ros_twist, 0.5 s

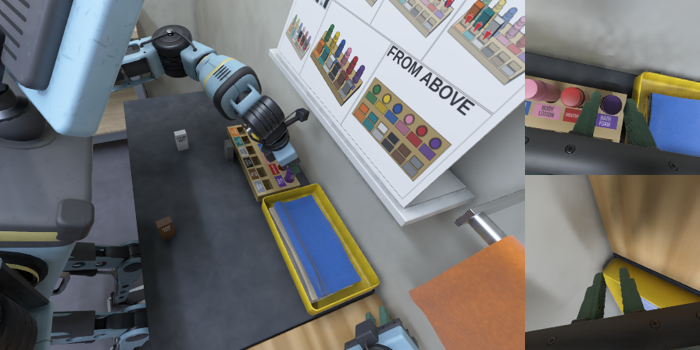R 656 -385 866, 62 49 -61, -71 0 -71, 20. L 645 14 896, 50 -1 -87, -1 -100 0, 32. Base. Camera 348 -407 1440, 29 58 -77, 93 -35 9

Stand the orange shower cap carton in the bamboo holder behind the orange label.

right_twist: {linear: {x: 0.000, y: 0.000, z: 0.000}, angular: {x: 0.00, y: 0.00, z: 0.00}}
right_gripper: {position: 0.020}
left_twist: {linear: {x: -0.012, y: 0.031, z: 0.071}, angular: {x: 0.00, y: 0.00, z: 0.03}}
left_gripper: {position: 0.032}
cmd_vel: {linear: {x: 0.000, y: 0.000}, angular: {z: 0.000}}
